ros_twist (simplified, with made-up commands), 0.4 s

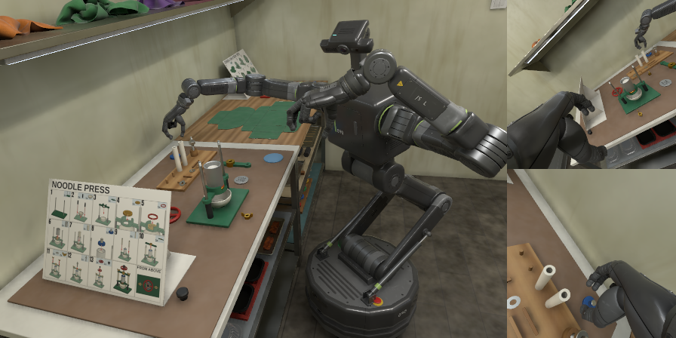R 605 -554 152, -1 0 -100, 94 -35 -1, 34, tips 15 23 124, 23 72 125, 6 72 125, -10 40 66, -21 39 60. L 441 234 384, 22 -20 -96, -71 64 -30, 66, tips 15 -6 124, 24 -87 125, 7 -88 125, -10 -41 66, -21 -39 60. Base. Camera 922 914 736, -37 -80 -48, -88 47 -10

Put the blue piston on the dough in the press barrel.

right_twist: {linear: {x: 0.018, y: -0.151, z: -0.124}, angular: {x: 0.01, y: 0.00, z: -0.69}}
right_gripper: {position: 0.034}
right_thumb: {thumb_x: 0.000, thumb_y: 0.000, thumb_z: 0.000}
right_index: {index_x: 0.000, index_y: 0.000, index_z: 0.000}
right_middle: {middle_x: 0.000, middle_y: 0.000, middle_z: 0.000}
right_ring: {ring_x: 0.000, ring_y: 0.000, ring_z: 0.000}
right_little: {little_x: 0.000, little_y: 0.000, little_z: 0.000}
left_twist: {linear: {x: -0.001, y: 0.000, z: 0.000}, angular: {x: 0.00, y: 0.00, z: 0.00}}
left_gripper: {position: 0.066}
left_thumb: {thumb_x: 0.000, thumb_y: 0.000, thumb_z: 0.000}
left_index: {index_x: 0.000, index_y: 0.000, index_z: 0.000}
left_middle: {middle_x: 0.000, middle_y: 0.000, middle_z: 0.000}
left_ring: {ring_x: 0.000, ring_y: 0.000, ring_z: 0.000}
left_little: {little_x: 0.000, little_y: 0.000, little_z: 0.000}
cmd_vel: {linear: {x: 0.000, y: 0.000}, angular: {z: 0.000}}
